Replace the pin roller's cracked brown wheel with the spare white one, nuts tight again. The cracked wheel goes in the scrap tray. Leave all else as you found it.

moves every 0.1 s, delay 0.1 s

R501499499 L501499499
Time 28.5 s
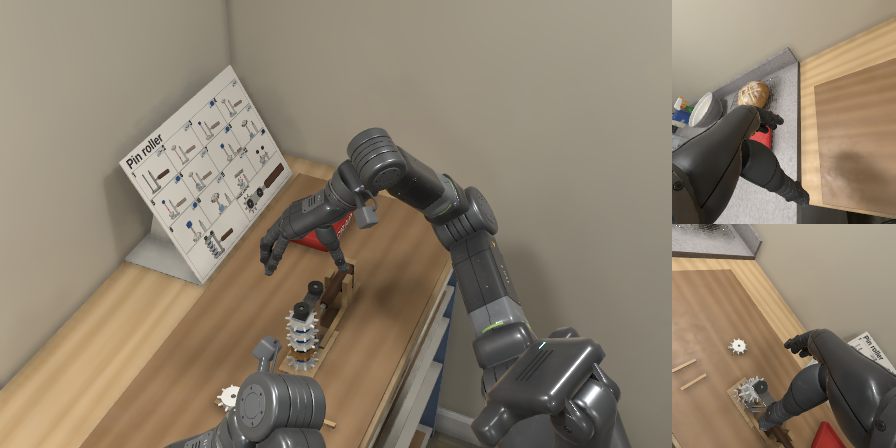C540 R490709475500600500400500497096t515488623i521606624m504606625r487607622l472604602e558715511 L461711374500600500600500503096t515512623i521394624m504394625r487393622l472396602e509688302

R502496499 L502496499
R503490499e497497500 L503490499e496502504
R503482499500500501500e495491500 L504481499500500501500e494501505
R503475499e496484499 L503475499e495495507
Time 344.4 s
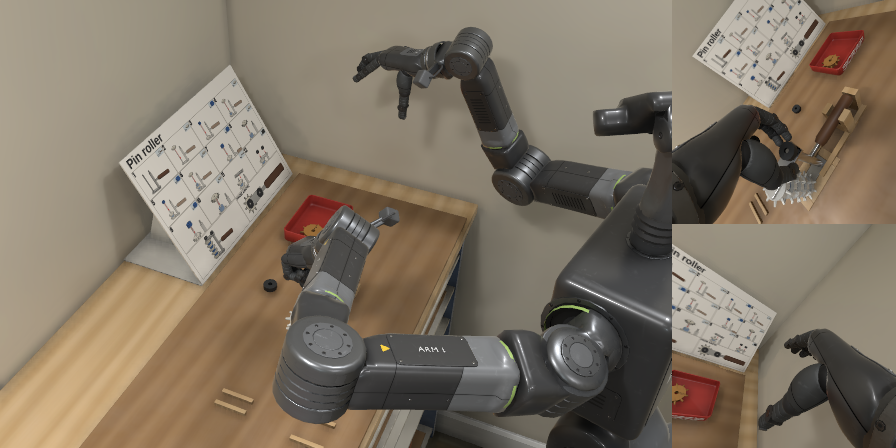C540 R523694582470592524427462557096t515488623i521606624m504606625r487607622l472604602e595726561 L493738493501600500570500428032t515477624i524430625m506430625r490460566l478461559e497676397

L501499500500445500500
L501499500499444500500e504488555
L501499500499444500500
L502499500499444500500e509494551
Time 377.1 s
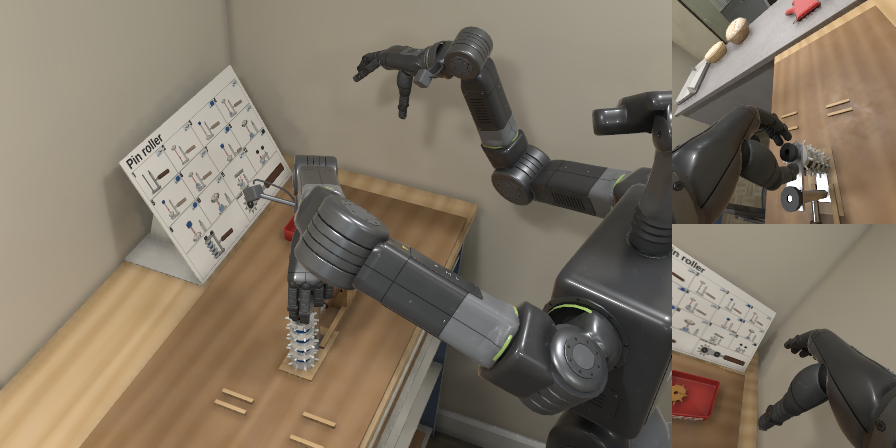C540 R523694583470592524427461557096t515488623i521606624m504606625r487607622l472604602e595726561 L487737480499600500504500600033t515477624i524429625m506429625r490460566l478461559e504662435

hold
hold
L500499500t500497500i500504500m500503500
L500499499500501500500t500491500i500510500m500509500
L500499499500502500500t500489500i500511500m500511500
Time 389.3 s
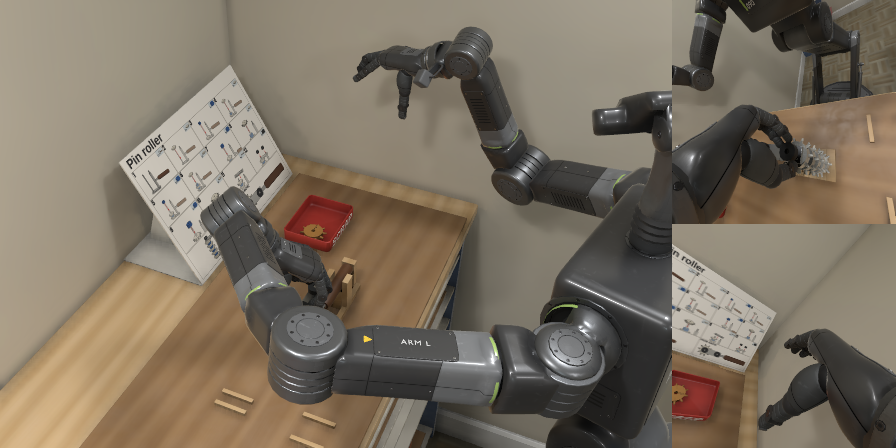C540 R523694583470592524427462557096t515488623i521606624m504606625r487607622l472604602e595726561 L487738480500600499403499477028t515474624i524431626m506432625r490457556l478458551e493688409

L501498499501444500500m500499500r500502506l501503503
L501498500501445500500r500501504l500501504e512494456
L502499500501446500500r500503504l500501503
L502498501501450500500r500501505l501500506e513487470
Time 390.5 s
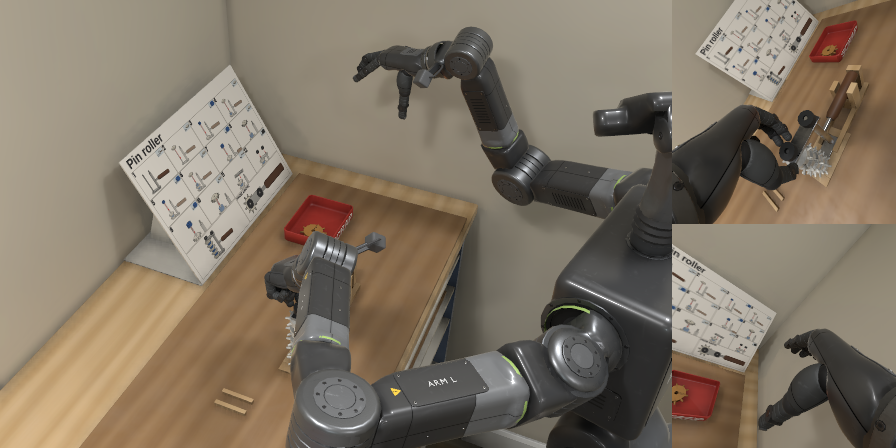C540 R523694582470592524427462557096t515488623i521606624m504606625r487607622l472604602e595726561 L487737479500600500562500421032t515477624i524430626m506430625r490460566l479460559e501682381

L501499501500446500500
L502499501499445500500e491484554
L502499500499444500500e496479559
L501498500499444500500
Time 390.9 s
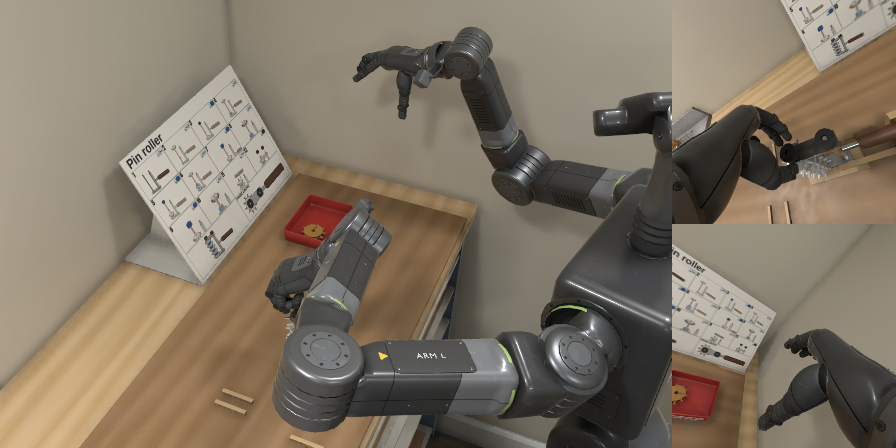C540 R523694582470592524427462557096t515488623i521606624m504606625r487607622l472604602e595726561 L487737480501600501599499484032t515477624i524430626m506430625r490460566l479460559e496678398

L501499499498444500500e503484553
L502500500498445499500e509477551
L502499500499444499500e514473547
L502498500499444500500e513482540
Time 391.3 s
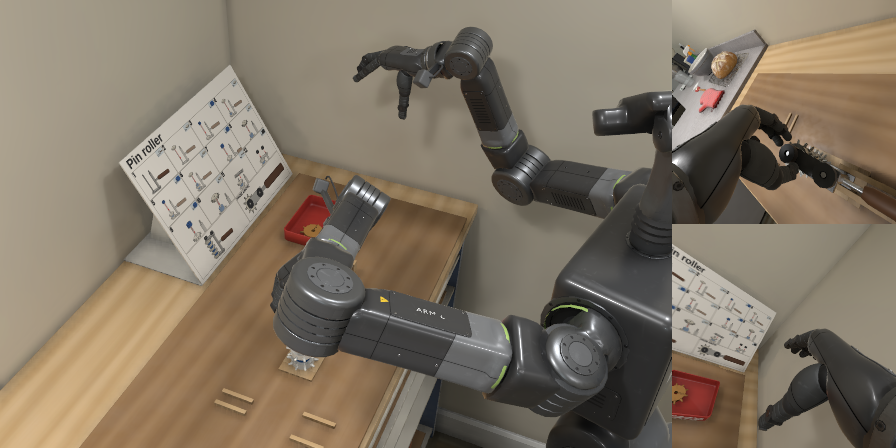C540 R523694583470592524427462557096t515488623i521606624m504606625r487607622l472604602e595726561 L487738480500600501582499557032t515477624i524430626m506430625r490460566l479460559e497670419

L501498499499447500500e511490533
L501498499500454500500e508494524
L501498499500465500500e508492517
L501499499500481500500
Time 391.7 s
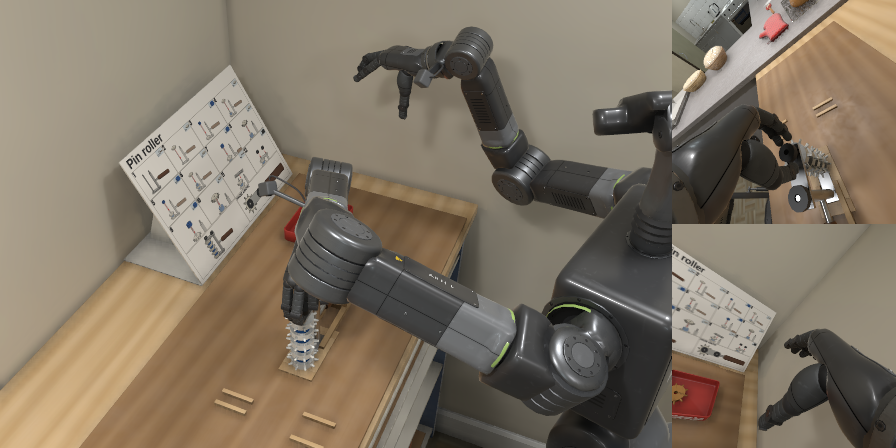C540 R523694583470592524427462557096t515488623i521606624m504606625r487607622l472604602e595726561 L487737480500600500522500598032t515477624i524430626m506430625r490460566l479460559e502665432

L501499499500493500500
L501499499
hold
Lt500499500i500502500m500501500
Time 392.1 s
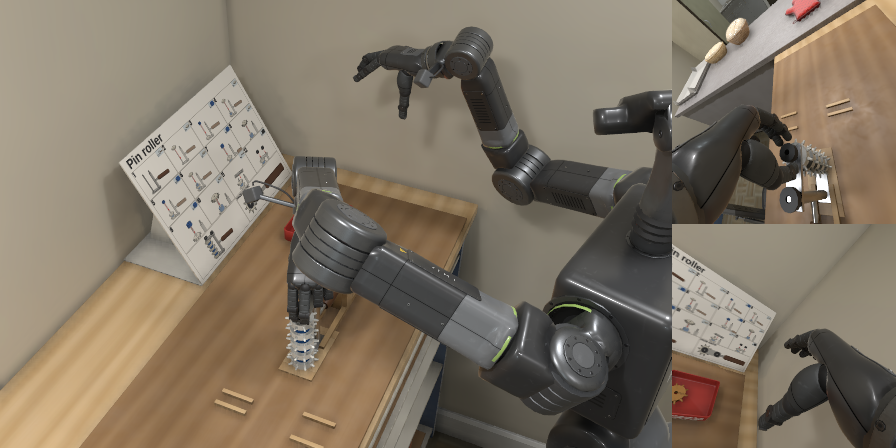C540 R523694583470592524427461557096t515488623i521606624m504606625r487607622l472604602e595726561 L487737480500600500504500600032t515477624i524430626m506430625r490460566l479460559e503663434

L501499499500501500500t500494500i500507500m500507500
L501500499500502500500t500489500i500511500m500511500
Lt501496499i500502499m500502499
L501499499500502500500t501492498i499503498m500502498r500499498l500500498
L500499499500511500500t502486496i499505498m500503497r500500497
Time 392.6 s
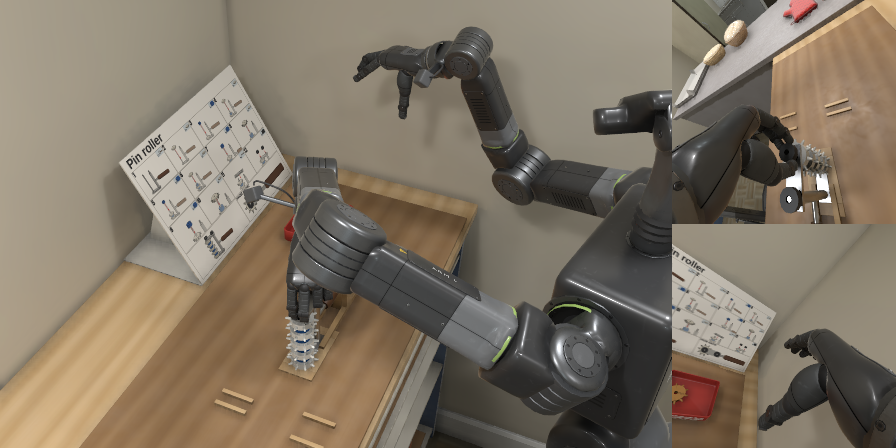C540 R523694583470592524427462557096t515488623i521606624m504606625r487607622l472604602e595726561 L487737480500600500506500600021t515472625i524436626m506436626r490460566l479460559e503663434

L500499499500524500500t501486496i499506498m500505498l500500497e503492495
L501499499500538500500t501486496i499507498m500505498r500500497
L501499498500548500500t501486496i499508498m500506498r500500497l501500498
L500498499500553500500l501499498e499490472
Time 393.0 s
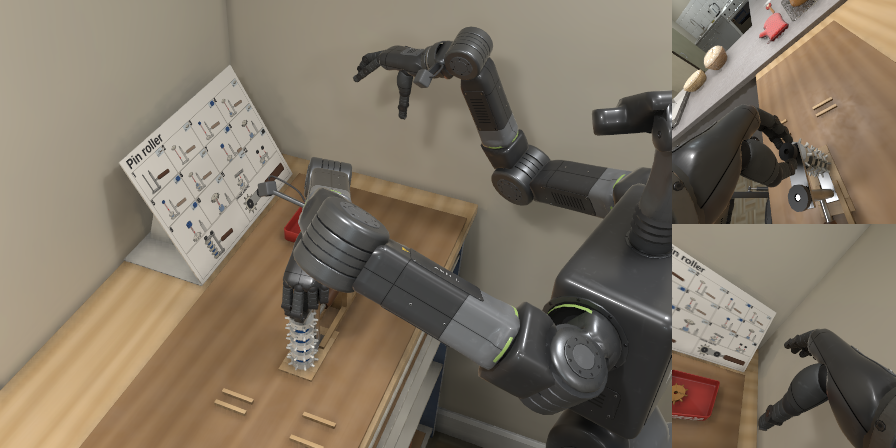C540 R523694583470592524427462557096t515488623i521606624m504606625r487607622l472604602e595726561 L487738480500600500536500593020t515471624i523436625m506436624r490460563l479460557e504661432

L500499499500555500500r500500497l501499498
L501499499500555500500t500486496m500505499l500500498e491506456
L501499499501555500500
L500499499501555500500r499499498l500500498e491521444
